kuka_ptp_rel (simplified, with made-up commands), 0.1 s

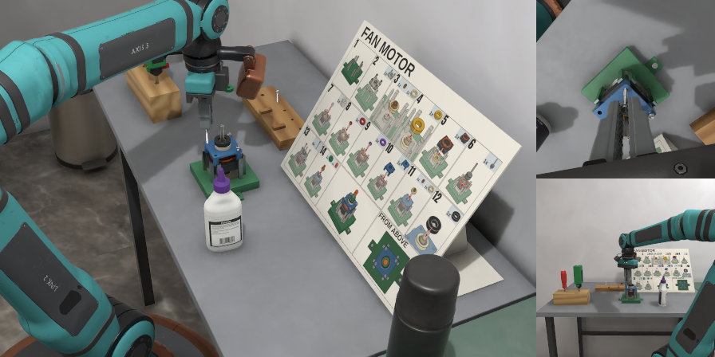R joints -18 -25 124 0 81 64, 383 105 137, 0 0 -100, 72 70 0, 8. Camera -248 -828 889, 50 60 -62, 77 -64 0

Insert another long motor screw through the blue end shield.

PTP_REL {A1 0.00, A2 0.04, A3 0.23, A4 0.00, A5 -0.27, A6 0.00}
GRIP(0.0)
